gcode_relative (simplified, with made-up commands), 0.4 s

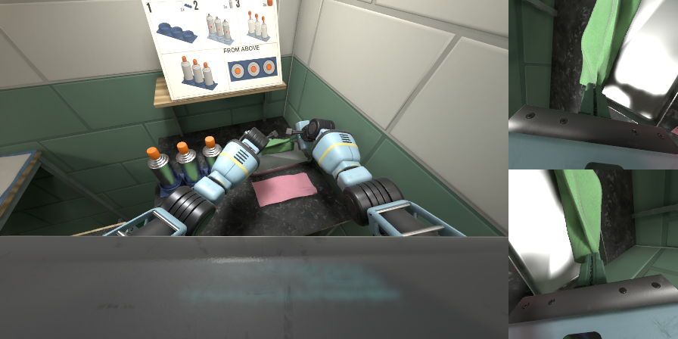R 708 -180 84, 59 26 -76, 74 20 64, 2. L 655 12 84, 64 8 -76, -74 -21 -64, 2. Base. Camera 84 0 637, 63 0 -78, 0 -100 0

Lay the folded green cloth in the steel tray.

T1 G91 G1 X-43.0 Y-11.8 Z-40.1 A-3.9 B14.2 C-0.6 S4.3
T2 G91 G1 X-43.7 Y-12.3 Z-39.9 A-4.2 B14.2 C-0.6 S5.2
